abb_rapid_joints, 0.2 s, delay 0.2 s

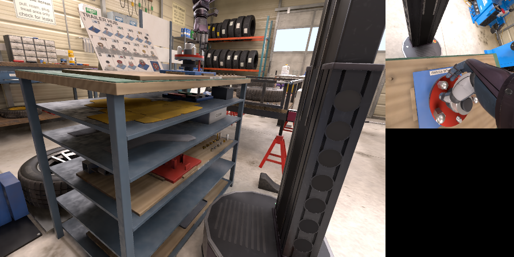R joints 76 50 -113 106 84 -52 -62, 383 -183 999, 18 -33 -93, -42 83 -38, 38, tips 12 14 105, 20 64 105, 5 65 105, -8 34 55, -18 33 50. Torso joints 893. Base. Camera 131 707 891, 28 -91 -30, -95 -31 5
MoveAbsJ [75.5,50.2,-113.2,105.7,84.3,-52.2,-62.4], vmax, fine, tool0;
g_MoveTo 37.7;
Set_thumb [12.0,14.0,104.8];
Set_index [19.9,64.1,105.3];
Set_middle [5.3,64.6,105.0];
Set_ring [-8.4,33.6,55.4];
Set_little [-17.9,32.7,49.7];
Set_torso [893.2];
Set_base [0.0,0.0,0.0];

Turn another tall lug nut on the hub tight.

MoveAbsJ [75.8,50.7,-112.8,106.6,84.4,-52.9,-62.0], vmax, fine, tool0;
g_MoveTo 30.5;
Set_thumb [12.2,17.2,104.8];
Set_index [19.9,61.1,105.3];
Set_middle [5.3,61.5,105.0];
Set_ring [-8.4,33.6,55.5];
Set_little [-18.1,33.2,49.1];
